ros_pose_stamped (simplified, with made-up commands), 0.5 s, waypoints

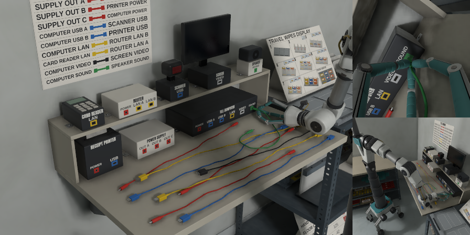R 404 -802 878, 87 -46 -17, -16 8 -98, 4, tips 0 -9 200, 7 4 199, -7 4 200. Base. Camera 107 860 1621, 35 -84 -42, -93 -38 -1
pose: {position: {x: 0.4044, y: -0.8018, z: 0.8780}, orientation: {x: -0.396, y: 0.656, z: -0.551, w: 0.330}}
gripper: {position: 0.0037}
thumb: {thumb_x: 0.0000, thumb_y: -0.0090, thumb_z: 0.2000}
index: {index_x: 0.0068, index_y: 0.0041, index_z: 0.1992}
middle: {middle_x: -0.0065, middle_y: 0.0043, middle_z: 0.2000}
base: {forward: 0.0000, left: 0.0000, turn_left: 0.000}

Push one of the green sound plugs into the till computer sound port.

pose: {position: {x: 0.4053, y: -0.8023, z: 0.8780}, orientation: {x: -0.396, y: 0.656, z: -0.551, w: 0.330}}
gripper: {position: 0.0000}
thumb: {thumb_x: 0.0000, thumb_y: 0.0025, thumb_z: 0.1970}
index: {index_x: -0.0042, index_y: -0.0029, index_z: 0.1942}
middle: {middle_x: 0.0037, middle_y: -0.0041, middle_z: 0.1946}
base: {forward: 0.0001, left: 0.0001, turn_left: 0.000}
